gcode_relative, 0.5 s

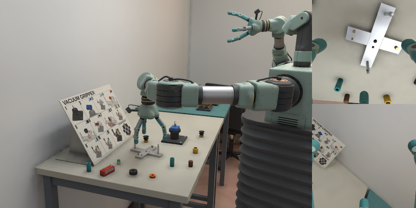R 424 -217 561, 82 57 -7, 58 -81 12, 142, tips 0 -82 147, 71 41 147, -71 41 147. L 541 306 93, -1 0 -100, 83 -56 -1, 127, tips 0 72 147, 62 -35 147, -62 -36 147. Base. Camera -241 1242 538, 60 -76 -24, -78 -62 1

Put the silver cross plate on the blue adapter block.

T2 G91 G1 X0.2 Y-0.6 Z-5.6 A0.0 B0.0 C0.0 S127.5
